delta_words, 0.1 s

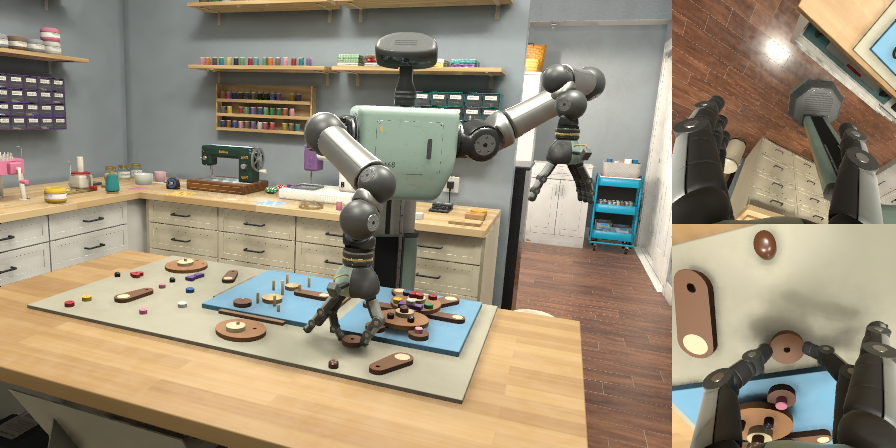R 53 431 1053, 0 100 0, -88 0 47, 33, tips 0 -23 145, 23 93 137, 0 28 146, -23 93 137. L 595 191 1468, 0 100 0, -99 0 -14, 126, tips 0 76 145, 23 -74 147, 0 -74 147, -23 -74 147. Base. Camera 1324, 1 19 98, 100 -4 0

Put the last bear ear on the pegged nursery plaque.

R left 12 up 24 away 13 cw 4 close 15t500516494i500496503m500476492r500496503 L right 0 tipaway 0 B500500500
